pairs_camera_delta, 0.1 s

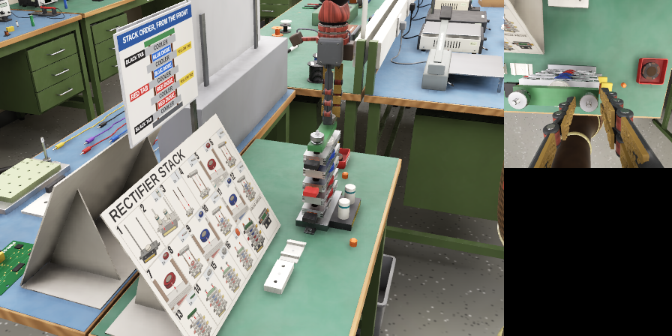R 178 -129 1203, 3 88 47, 27 -46 84, 40. Camera 703, -2 -88 -48

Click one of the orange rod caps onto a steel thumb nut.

position x=+0 y=+0 z=+1 rotation rx=-0.1 ry=-0.1 rz=+0.0 grip=+5
